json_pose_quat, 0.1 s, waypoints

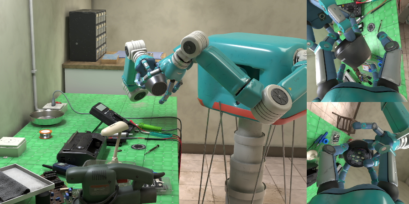R 470 -82 283, 33 87 -37, 61 11 79, 63, tips 0 -36 123, 38 0 123, 0 40 123, -39 0 123. L 485 -45 271, 3 -69 -73, -93 25 -27, 110, tips 0 63 124, 61 0 124, 0 -61 125, -61 0 124. Camera 1438 967 572, -66 -71 -25, -74 67 2
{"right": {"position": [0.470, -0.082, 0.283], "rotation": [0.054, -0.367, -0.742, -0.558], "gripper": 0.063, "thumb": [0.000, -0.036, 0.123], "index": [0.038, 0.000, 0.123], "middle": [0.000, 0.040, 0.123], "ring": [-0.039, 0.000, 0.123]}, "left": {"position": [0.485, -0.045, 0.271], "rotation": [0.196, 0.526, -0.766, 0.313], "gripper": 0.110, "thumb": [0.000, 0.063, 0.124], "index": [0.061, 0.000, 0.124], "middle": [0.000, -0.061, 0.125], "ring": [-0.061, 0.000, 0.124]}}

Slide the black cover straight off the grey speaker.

{"right": {"position": [0.465, -0.071, 0.303], "rotation": [0.111, -0.382, -0.710, -0.581], "gripper": 0.049, "thumb": [0.000, 0.007, 0.098], "index": [-0.016, 0.002, 0.082], "middle": [-0.001, -0.016, 0.084], "ring": [0.016, 0.002, 0.083]}, "left": {"position": [0.478, -0.033, 0.292], "rotation": [0.308, 0.487, -0.717, 0.392], "gripper": 0.117, "thumb": [0.000, 0.066, 0.124], "index": [0.066, 0.000, 0.123], "middle": [0.000, -0.065, 0.123], "ring": [-0.066, 0.000, 0.123]}}
